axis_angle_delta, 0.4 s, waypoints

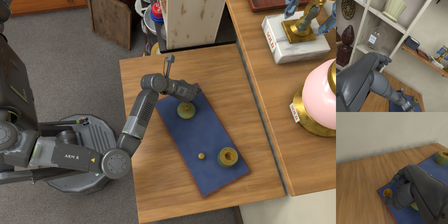R 666 -136 73, 44 39 -81, 67 -74 0, 24, tips 15 20 124, 15 74 125, 6 44 74, -10 40 66, -22 39 59. L 383 156 548, 42 -83 -36, -90 -43 -6, 96, tips 15 12 123, 21 -106 124, 4 -106 125, -13 -107 122, -28 -104 102. Camera 389 -572 1041, 14 35 -93, 93 -36 1

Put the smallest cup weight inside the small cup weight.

right position: 0.5 0.5 -3.1; rotation: 0.05 -0.03 -1.00 0.1; gripper: 1.9; thumb: 0.0 0.5 0.0; index: 0.0 -0.5 0.0; middle: 0.0 0.0 0.0; little: 0.0 0.0 0.0
